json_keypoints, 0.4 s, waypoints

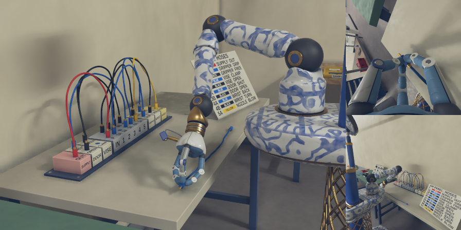R 380 270 34, 7 71 -70, -7 -70 -71, 3, tips 0 -6 142, 12 2 144, -10 3 144. Base. Camera 110 1279 530, 27 -92 -27, -96 -27 -3
{"arm": {"points": [371.3, 184.7, 117.6, 380.4, 278.0, 41.9, 378.9, 262.1, 25.6], "thumb": [0.0, -5.5, 142.3], "index": [11.6, 2.0, 144.2], "middle": [-10.5, 2.7, 144.1]}, "base": [0.0, 0.0, 0.000]}

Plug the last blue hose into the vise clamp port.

{"arm": {"points": [404.6, 171.5, 199.1, 425.7, 250.7, 110.3, 433.5, 228.2, 96.4], "thumb": [0.0, 7.4, 134.0], "index": [-12.6, -7.7, 126.8], "middle": [13.5, -6.6, 127.5]}}
